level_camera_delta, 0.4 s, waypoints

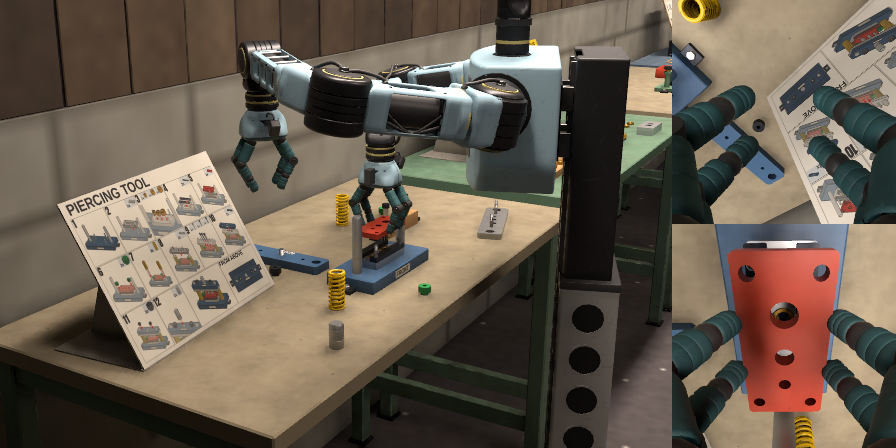R 86 555 1772, 0 100 0, 84 0 -54, 50, tips 19 -33 130, 19 33 131, -19 33 131, -19 -33 131. L -134 420 1601, 1 100 0, -95 1 -31, 34, tips 19 25 131, 19 -25 131, -19 -25 131, -19 25 131. Base. Camera 665, 0 30 95, 100 1 0

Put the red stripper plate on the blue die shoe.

R499508500500500500485t500518496i500473493m500475494r500524494 L500500500500500500501t500500500i500500500m500500500r500500500 B500500500
